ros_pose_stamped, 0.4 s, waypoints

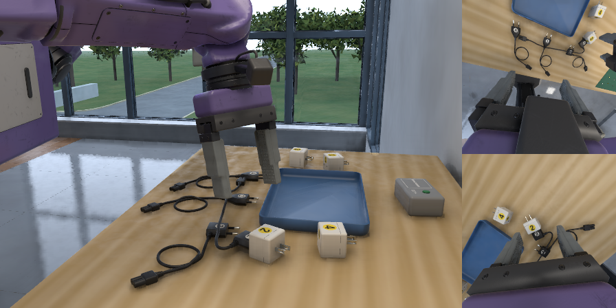R 570 -201 112, 18 -17 -97, -77 -64 -3, 70. L 478 67 248, 5 -19 -98, 0 -98 19, 94. Camera 603 -741 302, -10 96 -27, 100 10 -2
right_pose: {position: {x: 0.5702, y: -0.2012, z: 0.1117}, orientation: {x: 0.898, y: -0.422, z: 0.116, w: 0.039}}
right_gripper: {position: 0.0700}
left_pose: {position: {x: 0.4778, y: 0.0665, z: 0.2478}, orientation: {x: 0.995, y: 0.005, z: 0.023, w: 0.095}}
left_gripper: {position: 0.0940}

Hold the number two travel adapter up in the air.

right_pose: {position: {x: 0.5822, y: -0.1861, z: 0.0882}, orientation: {x: 0.947, y: -0.295, z: 0.125, w: 0.039}}
